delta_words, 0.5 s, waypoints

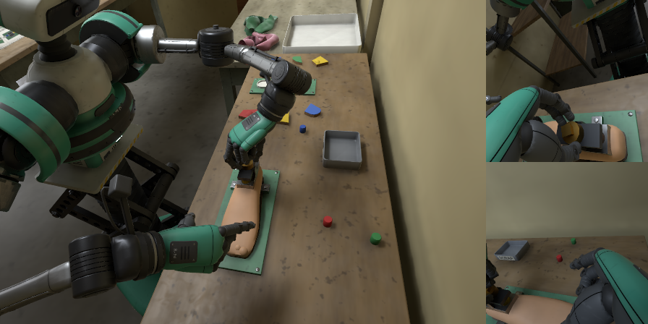R -92 442 296, 18 64 75, 97 0 -24, 72, tips 15 -12 123, 15 106 124, 6 43 75, -10 40 67, -21 39 59. L -42 480 492, -1 100 -3, 95 2 30, 29, tips 15 -27 124, 24 -72 125, 7 -71 125, -10 -41 66, -21 -39 59. Base. Camera 595, -8 70 71, 99 11 0

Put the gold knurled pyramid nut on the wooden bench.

R right 0t500500500i501500500m500500500r500500500l500500500 L up 2 tipaway 1 ccw 65 tipleft 1 close 9t500492498i500504500m499504499r500500500l500500500 B500500500
